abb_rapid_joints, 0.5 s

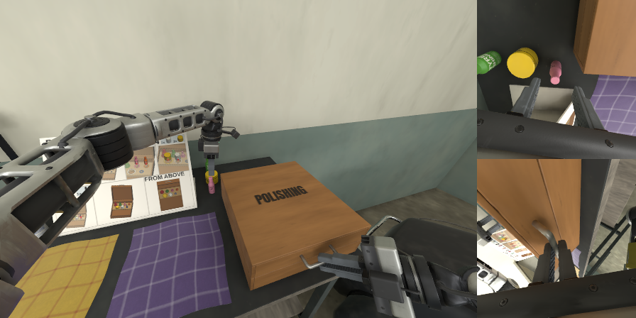R joints 63 76 -87 129 -67 23 63, 352 -112 87, 24 84 -50, -52 -32 -79, 8. L joints 95 26 -96 52 -88 93 -43, 587 247 121, -3 8 -100, -93 -37 0, 48. Torso joints 354. Base. Head 15 30. Camera 127 23 452, 84 22 -50, 25 -97 0
T_ROB_R: MoveAbsJ [62.8,75.9,-87.3,129.4,-66.6,23.2,63.4], vmax, fine, tool0;
T_ROB_R: g_MoveTo 7.6;
T_ROB_L: MoveAbsJ [94.6,26.3,-95.6,52.0,-88.0,93.2,-43.1], vmax, fine, tool0;
T_ROB_L: g_MoveTo 48.4;
Set_torso [354.2];
Set_base [0.0,0.0,0.0];
Set_head [14.6,30.2];

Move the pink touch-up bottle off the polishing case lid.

T_ROB_R: MoveAbsJ [62.6,75.9,-87.1,129.2,-65.9,23.0,62.9], vmax, fine, tool0;
T_ROB_R: g_MoveTo 0.0;
T_ROB_L: MoveAbsJ [87.9,26.5,-96.8,51.0,-90.0,86.2,-43.7], vmax, fine, tool0;
Set_base [0.0,-0.1,0.0];
